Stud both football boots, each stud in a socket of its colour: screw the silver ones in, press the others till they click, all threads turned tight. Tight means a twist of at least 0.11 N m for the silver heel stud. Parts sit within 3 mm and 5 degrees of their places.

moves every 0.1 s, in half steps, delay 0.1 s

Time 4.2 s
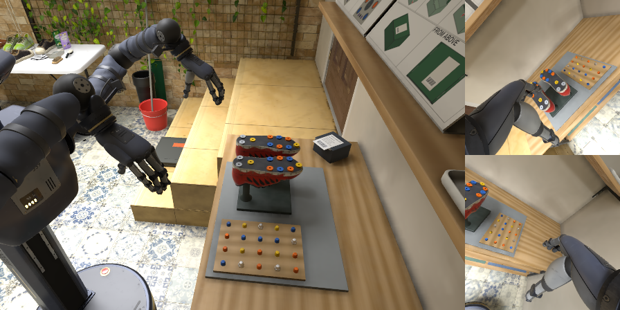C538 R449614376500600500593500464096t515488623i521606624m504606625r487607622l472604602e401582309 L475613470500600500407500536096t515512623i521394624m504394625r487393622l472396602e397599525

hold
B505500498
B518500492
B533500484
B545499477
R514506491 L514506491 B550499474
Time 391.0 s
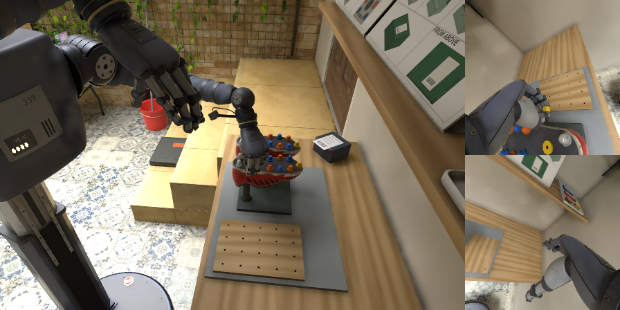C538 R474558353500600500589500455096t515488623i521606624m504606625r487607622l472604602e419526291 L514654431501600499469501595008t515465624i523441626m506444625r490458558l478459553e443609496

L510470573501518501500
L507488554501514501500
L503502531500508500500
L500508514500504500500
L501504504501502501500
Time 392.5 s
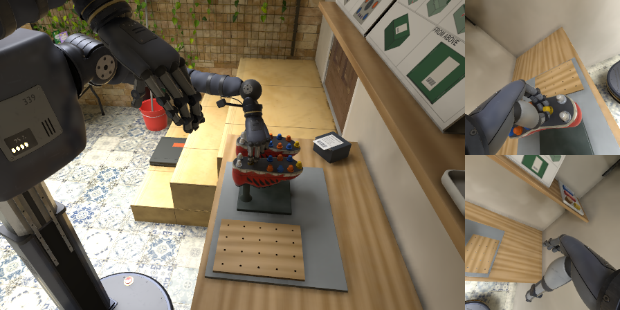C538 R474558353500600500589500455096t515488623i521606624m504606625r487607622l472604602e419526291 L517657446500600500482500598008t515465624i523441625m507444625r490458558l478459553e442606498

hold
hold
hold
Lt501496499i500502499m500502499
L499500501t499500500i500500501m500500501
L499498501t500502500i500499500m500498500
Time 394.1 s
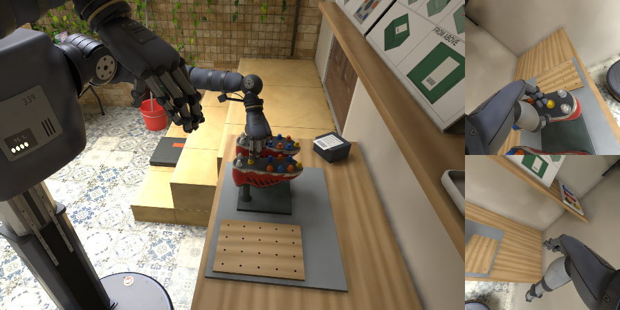C538 R474558353500600500589500455096t515488623i521606624m504606625r487607622l472604602e419526291 L518654450500600499482501598021t515471624i524436625m507435626r490461564l478460558e442605499

L499532501r500499501
L499534504r500499501l500500501
Li501496502r500499501
Li501495503
Li501494503
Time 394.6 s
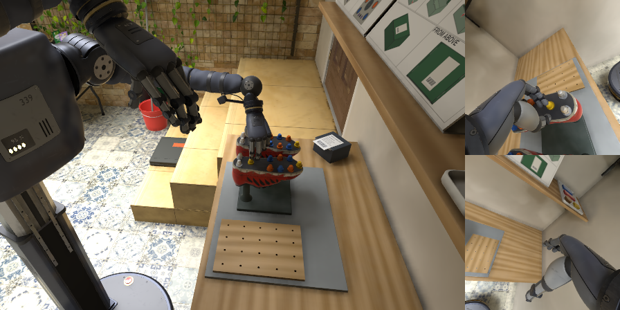C538 R473558352500600500589500455096t515488623i521606624m504606625r487607622l472604602e419526291 L518655449501600498482502598019t515471624i523439623m507435626r490460566l478461560e442606498

L497526509t500502500i501490503m500498500
L499510507i501489503
L497490506t500504500i501487503m500497500
L496470501504496501500t500511500i501478501m500489500
L494452497503492500500t500518500i500476498m500482500
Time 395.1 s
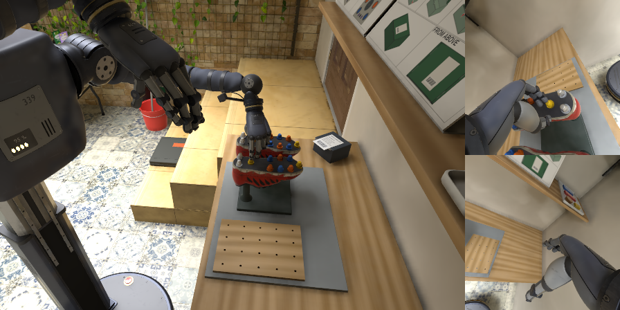C538 R474559353500600500589500455096t515488623i521606624m504606625r487607622l472604602e419526291 L517653451500600499481501598030t515475624i524428627m507432626r490460566l478461560e442605499

L487446496500486500500t500524500i500480498m500476500
L480448495500480500500t500526499i500482499m500475499
L476454493500474500500t501521498i500486499m500479499
L474458495500472500500
L470460496500470500500
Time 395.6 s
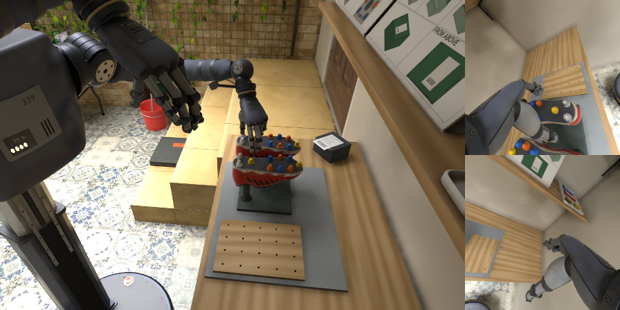C538 R474558353500600500589500455096t515488623i521606624m504606625r487607622l472604602e419526291 L513639449500600500464500593096t515509624i524396625m507396625r490460566l478461560e436602503

L466460495500468500500t500502500
L463460492500470500500
L462462491500476500500
L466470492501482501500e476502505
L474476495500486503500
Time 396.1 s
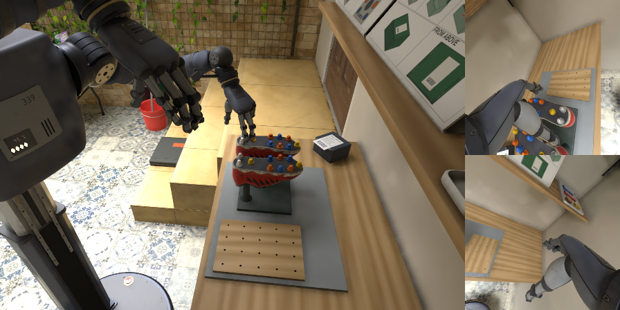C538 R474558353500600500589500455096t515488623i521606624m504606625r487607622l472604602e419526291 L503629448501600500441501581096t515512623i524394624m507394625r490460566l478461560e426606504

L484484496
L493492499500498500500
L497496500
hold
L499500499
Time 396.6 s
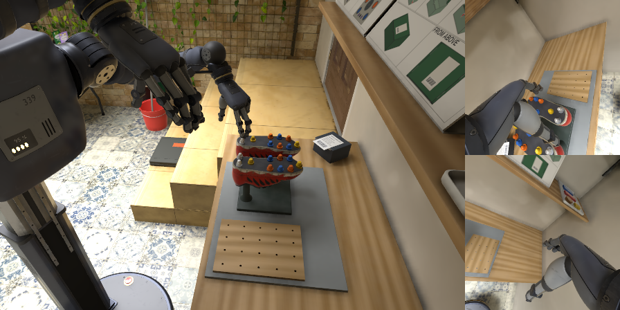C538 R474558353500600500589500455096t515488623i521606624m504606625r487607622l472604602e419526291 L500626448500600500437500577096t515512623i524394624m507394625r490460566l478461560e423606504

hold
hold
hold
hold
hold
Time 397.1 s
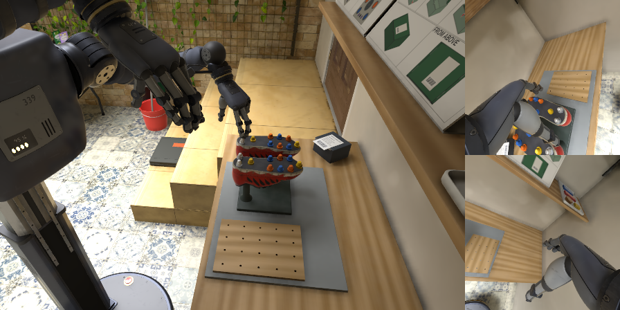C538 R474558353500600500589500455096t515488623i521606624m504606625r487607622l472604602e419526291 L500626448500600500437500577096t515512623i524394624m507394625r490460566l478461560e423606504

hold
hold
hold
hold
hold
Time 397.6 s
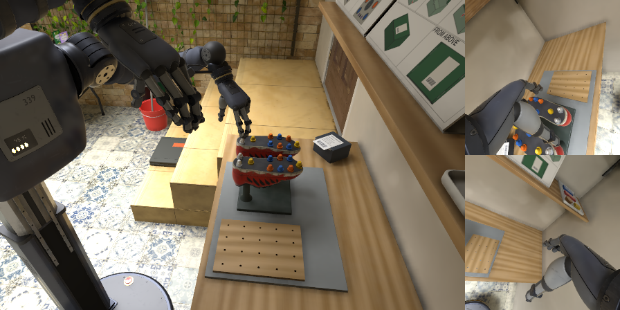C538 R474558353500600500589500455096t515488623i521606624m504606625r487607622l472604602e419526291 L500626448500600500437500577096t515512623i524394624m507394625r490460566l478461560e423606504

done
